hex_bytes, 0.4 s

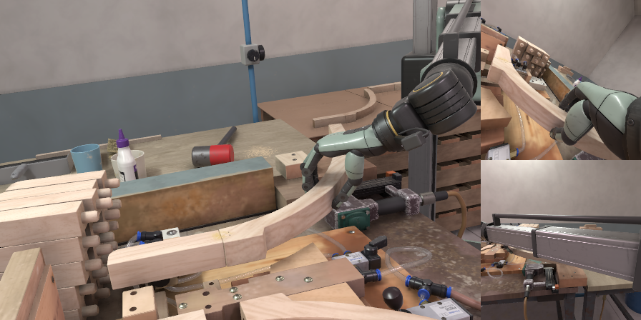R 104 319 730, -33 94 11, -81 -34 47, 29, tips 17 23 124, 22 67 125, 4 67 125, -13 68 121. Camera 416, -3 32 95, 99 10 0

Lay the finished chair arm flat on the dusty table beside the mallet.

4889655BD80380C7E3DB57EE8088008008008008057EF7FF800800800
